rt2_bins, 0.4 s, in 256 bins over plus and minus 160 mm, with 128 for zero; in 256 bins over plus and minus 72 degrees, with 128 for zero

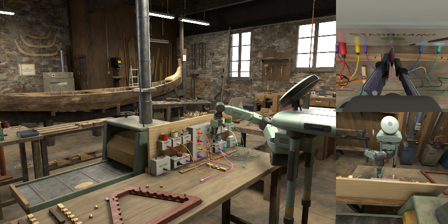R 771 -57 181, 24 0 -97, -1 -100 0, 13. Base. Camera -389 1554 698, 71 -69 -16, -70 -72 -2

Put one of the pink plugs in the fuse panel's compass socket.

0 140 127 128 128 128 129 238 128 128 128
